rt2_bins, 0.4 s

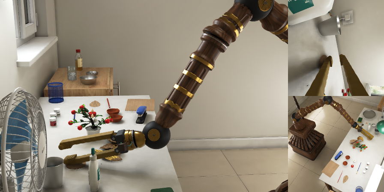R 1229 219 47, 95 -19 -25, 25 -5 97, 34. Camera 1063 1438 598, -8 -96 -28, -100 8 0

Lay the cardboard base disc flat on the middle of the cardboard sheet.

0 98 144 128 127 128 133 190
